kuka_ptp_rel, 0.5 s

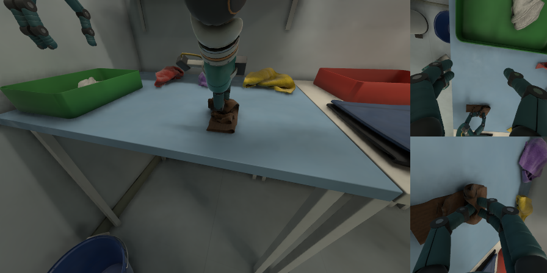R joints 125 50 -120 125 -127 81 -35, 500 -193 49, 56 -36 -75, 63 -40 66, 1, tips 0 -14 145, 12 5 147, -12 4 148. L joints 112 40 -66 56 -92 99 11, 640 126 176, 1 0 -100, 87 -50 0, 90, tips 0 54 145, 12 -53 147, -12 -53 147. Torso joints 410. Base. Head -20 35. Camera 182 -30 176, 77 -28 -58, -34 -94 0

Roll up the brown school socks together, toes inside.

R: PTP_REL {A1 -1.93, A2 -3.31, A3 -1.96, A4 3.15, A5 -6.91, A6 4.31, A7 4.83}
R: GRIP(0.0)
L: GRIP(90.2)
